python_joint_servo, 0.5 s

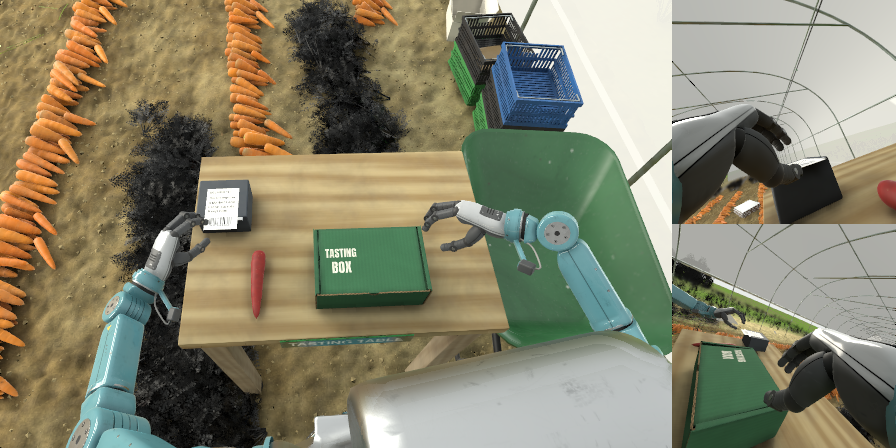R joints 28 38 -22 103 90 -56 -23, 477 -132 170, 1 57 -82, 63 63 45, 42, tips 15 18 124, 21 75 125, 4 75 125. L joints 18 44 -20 60 -6 50 74, 546 369 101, 64 -64 -43, -56 0 -83, 34, tips 15 -22 124, 21 -71 125, 4 -72 125. Torso joints 380. Base. Camera 76 132 929, 50 -6 -86, -6 -100 4
right.servo_j([0.489, 0.664, -0.376, 1.792, 1.563, -0.983, -0.399])
right.gripper.move(0.042)
right.move_thumb(0.015, 0.018, 0.124)
right.move_index(0.021, 0.075, 0.125)
right.move_middle(0.004, 0.075, 0.125)
left.servo_j([0.310, 0.774, -0.344, 1.040, -0.108, 0.869, 1.283])
left.gripper.move(0.034)
left.move_thumb(0.015, -0.022, 0.124)
left.move_index(0.021, -0.071, 0.125)
left.move_middle(0.004, -0.072, 0.125)
torso.move(0.380)
base.move(0.000, 0.000, 0.000)

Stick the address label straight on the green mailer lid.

right.gripper.move(0.041)
right.move_middle(0.004, 0.075, 0.126)
left.servo_j([0.393, 0.717, -0.385, 0.927, -0.137, 0.900, 1.272])
left.gripper.move(0.025)
left.move_thumb(0.015, -0.026, 0.124)
left.move_index(0.021, -0.067, 0.125)
left.move_middle(0.004, -0.067, 0.125)
